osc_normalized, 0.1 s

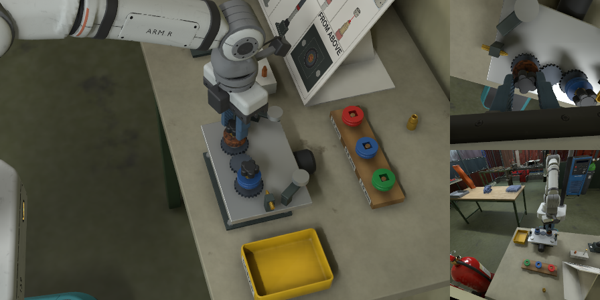R 576 102 120, 0 0 -100, 51 -86 0, 29. Camera 457 -642 1072, 8 59 -81, 99 -14 0

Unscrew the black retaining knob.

[0.000, 0.000, 0.000, 0.000, 0.000, 0.028, 0.64]
